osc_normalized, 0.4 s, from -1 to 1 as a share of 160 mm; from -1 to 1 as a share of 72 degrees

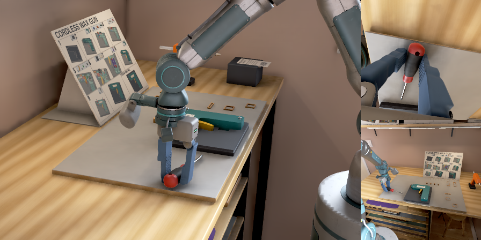R 511 131 27, 0 0 -100, 99 -15 0, 33. Base. Camera 201 1349 628, 22 -91 -35, -97 -25 5

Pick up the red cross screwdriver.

[0.001, 0.001, 0.041, 0.000, 0.000, 0.000, 1.00, 0.000, 0.000, 0.000]
